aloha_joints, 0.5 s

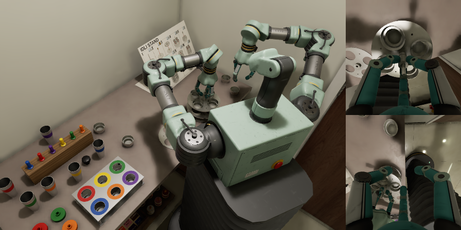R joints 116 50 -102 114 -108 110 30, 434 -250 215, -1 0 -100, -100 7 1, 56, tips 0 -36 146, 31 18 147, -31 18 147. L joints 93 3 -88 93 -126 109 0, 457 -79 130, 6 -3 -100, 58 -81 6, 16, tips 0 15 146, 14 -8 146, -14 -8 146. Torso joints 354. Base. Camera -360 479 969, 63 -30 -72, -39 -92 4
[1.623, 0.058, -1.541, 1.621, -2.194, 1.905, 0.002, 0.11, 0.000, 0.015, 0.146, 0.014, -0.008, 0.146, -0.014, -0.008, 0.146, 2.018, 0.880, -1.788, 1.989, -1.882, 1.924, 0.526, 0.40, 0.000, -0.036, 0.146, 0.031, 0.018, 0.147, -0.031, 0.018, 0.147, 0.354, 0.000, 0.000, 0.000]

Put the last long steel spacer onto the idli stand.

[1.681, 0.055, -1.518, 1.606, -2.152, 1.940, -0.024, 0.25, 0.000, 0.029, 0.146, 0.026, -0.015, 0.146, -0.027, -0.015, 0.146, 2.018, 0.880, -1.788, 1.990, -1.882, 1.924, 0.527, 0.28, 0.000, -0.030, 0.146, 0.025, 0.014, 0.146, -0.026, 0.015, 0.146, 0.354, 0.000, 0.000, 0.000]
